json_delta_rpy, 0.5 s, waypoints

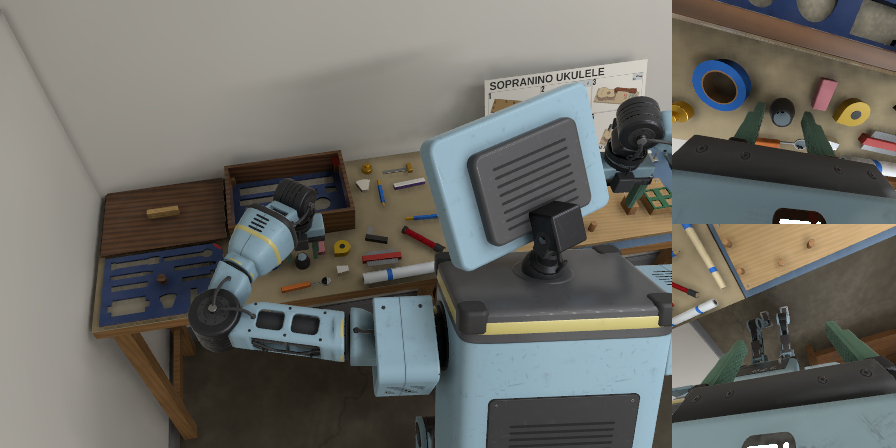R 322 -174 272, 0 0 -100, 0 -100 0, 110. L 395 440 31, 0 0 -100, 13 -99 0, 51. Base. Camera -424 351 1183, 62 0 -79, -3 -100 -3

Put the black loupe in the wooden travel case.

{"right": {"position": {"x": 0.1, "y": -0.1, "z": 0.0}}, "left": {"position": {"x": 0.0, "y": 0.6, "z": -13.5}, "grip": 0.29}, "base": {"forward": -0.2, "left": 0.2, "turn_left": 0.0}}
